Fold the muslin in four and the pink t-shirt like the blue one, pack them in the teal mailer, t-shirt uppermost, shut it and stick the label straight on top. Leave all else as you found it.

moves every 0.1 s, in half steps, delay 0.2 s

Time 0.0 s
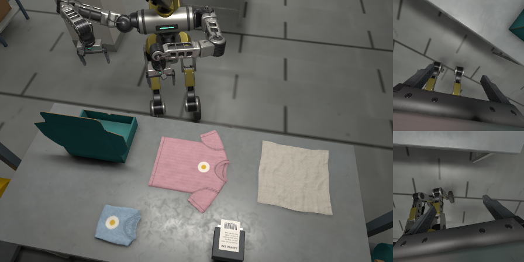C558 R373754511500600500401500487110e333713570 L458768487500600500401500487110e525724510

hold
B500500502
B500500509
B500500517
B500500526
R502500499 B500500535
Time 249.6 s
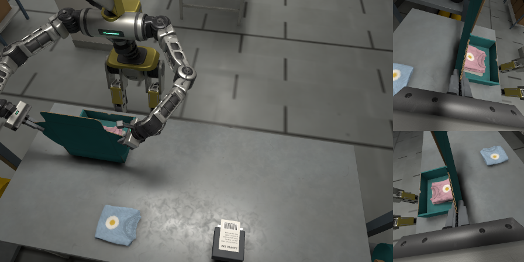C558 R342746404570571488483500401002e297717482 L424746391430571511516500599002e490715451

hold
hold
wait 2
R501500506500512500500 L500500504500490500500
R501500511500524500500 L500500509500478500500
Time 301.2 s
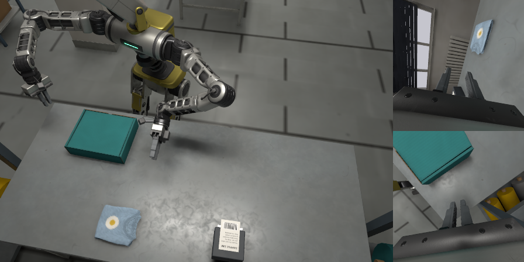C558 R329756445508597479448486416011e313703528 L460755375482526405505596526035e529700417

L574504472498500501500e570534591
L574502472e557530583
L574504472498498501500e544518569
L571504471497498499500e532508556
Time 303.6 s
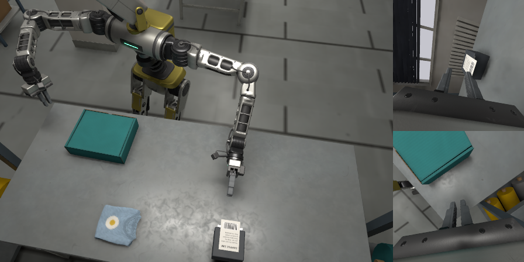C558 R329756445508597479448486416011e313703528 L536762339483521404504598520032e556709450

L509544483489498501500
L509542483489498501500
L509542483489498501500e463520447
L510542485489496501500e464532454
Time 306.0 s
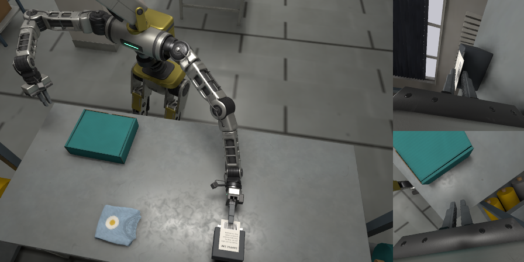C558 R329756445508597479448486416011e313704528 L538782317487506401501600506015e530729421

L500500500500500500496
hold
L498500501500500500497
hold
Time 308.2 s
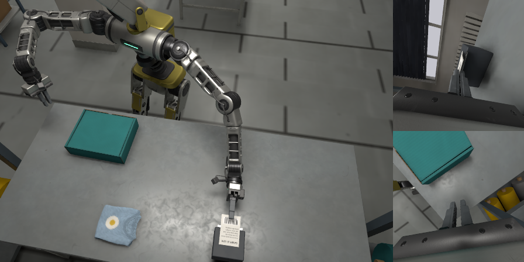C558 R329756445508597479448486416011e313704528 L538779321487506401500600506000e535724424

L500492509
L502492508
L500494509
L500496509
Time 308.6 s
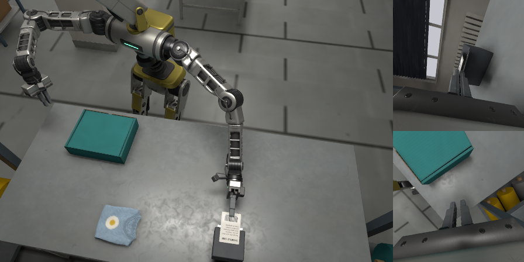C558 R329756445508597479448486416011e313704528 L539778323487506401501600506000e538722426

hold
hold
hold
L502484515
L503470530
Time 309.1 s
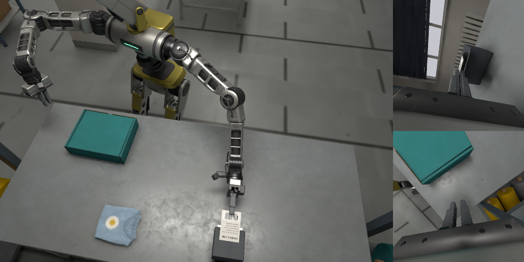C558 R329756445508597479448486416011e313704528 L539777325487506401500600506000e539720427

L505462536497500499500
L502464536
L500464532
L497466534
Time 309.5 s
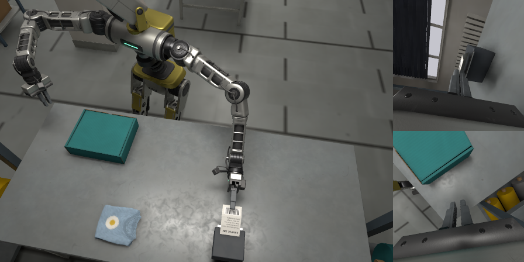C558 R329756445508597479448486416011e313704528 L539771331487505401501600505000e547714435

L489468534
L479466535
L460464539
L443464542503502501500
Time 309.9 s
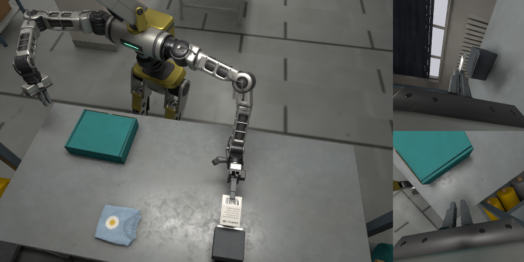C558 R329756445508597479448486416011e313704528 L538764338487505401501600505000e553709444

L430466542
L423466542502502499500
L415470541
L413474541502502499500
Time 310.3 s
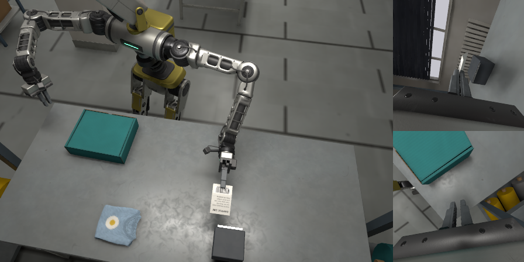C558 R329756445508597479448486416011e313704528 L527757346487507401501600507000e556706450

L413482538
L418488533
L421492531502502499500
L426494528
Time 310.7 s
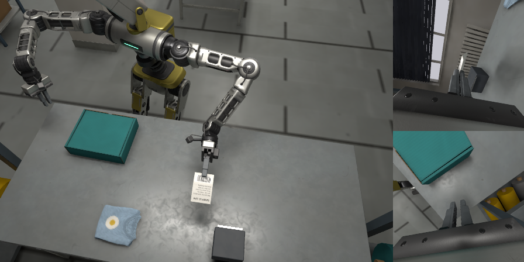C558 R329756445508597479448486416011e313704528 L506751356486508401501600508000e556705451

L426496528
L426498528
L426498528
L426498528503502501500
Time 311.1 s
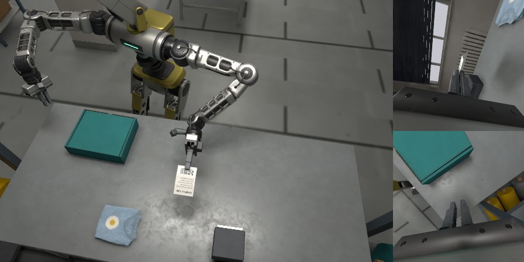C558 R329756445508597479448486416011e313704528 L492750361485509401502600509000e554707446

L425498527e465520446
L425496527e455520441
L424496528
L424498528
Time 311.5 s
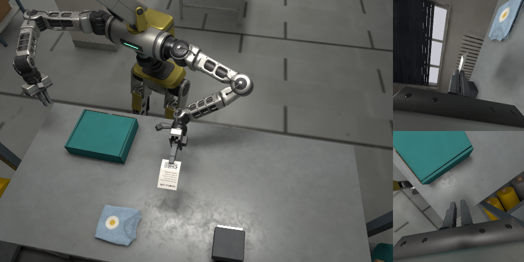C558 R329756445508597479448486416011e313703528 L474749368484510402501599510000e545712432

L424498528502500499500
L423500526
L423500526
L422498524500502500500e418522453
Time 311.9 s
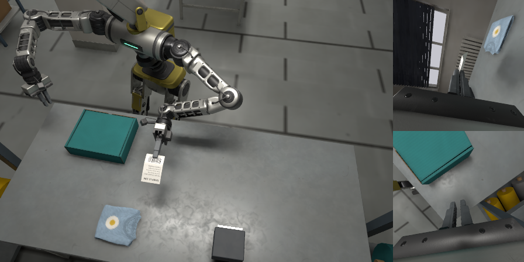C558 R329756445508598479448486416011e313703528 L459749373484511402502599510000e535717422

L422498524
L422498524
L419500523503500501500
L419500523
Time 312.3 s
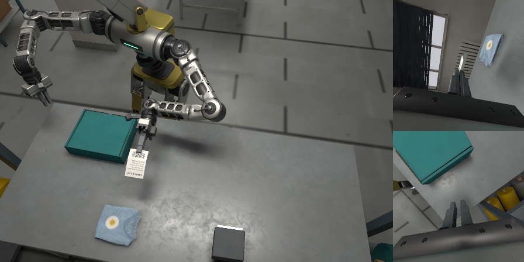C558 R329756445508598479448486416011e313704528 L442748379484511402502599511000e518722412

L418498522502502499500e410514484
L418500522e411508489
L419498519
L417500520
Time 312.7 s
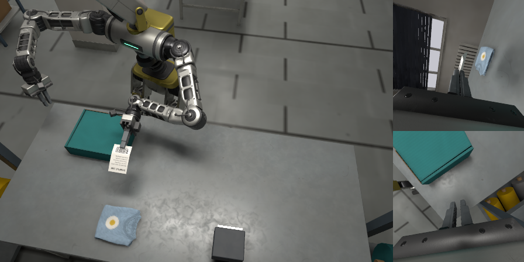C558 R329756445508597479448486416011e313703528 L422748384483512402503599512000e493728407

L416500518
L416500518503502501500
L415500516
L421500515e428502518
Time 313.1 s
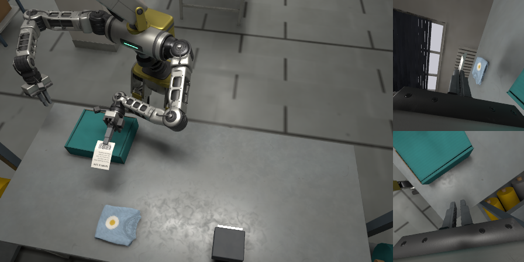C558 R329756445508598479448486416011e313703528 L407748387483512402503599512000e479731408

L450500510
hold
L499500498
hold
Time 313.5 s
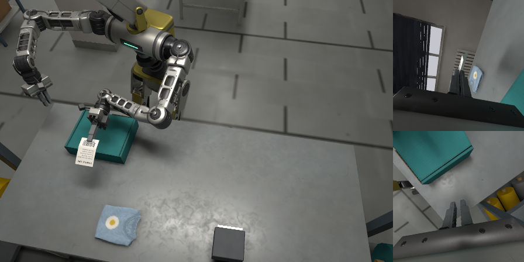C558 R329756445508597479448486416011e313703528 L391748390483513402502599513000e464732411

L500500500 B499500501
B491500508
B476500520
L504498502 B460499531
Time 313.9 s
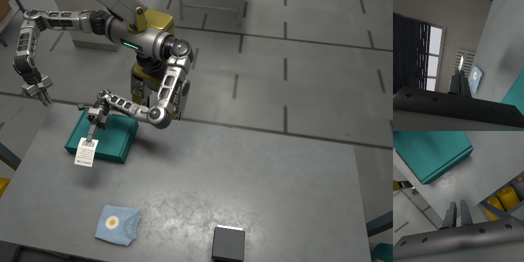C558 R329756445508598479448486416011e314703528 L391748390483514402502599513000e466732412

R504496502 B450498538
R503498501 B450498540
L500500500 B457499535
B471499524
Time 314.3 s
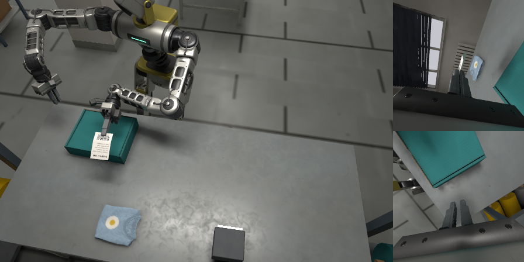C558 R344756450510597480456486411011e321703531 L411748402492513401501599513000e484732433

B487500510
R495502499 L494502497
hold
R500500500
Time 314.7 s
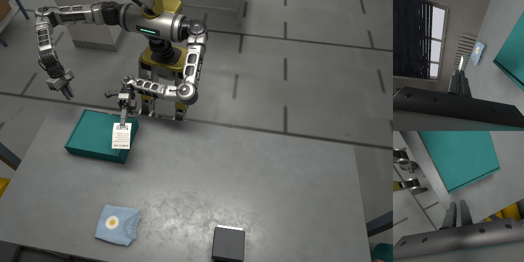C558 R353756455511597480462486409011e324703533 L423748410498513401500599513000e492732442

hold
hold
hold
R496502481505512501500 L467506528500504500500
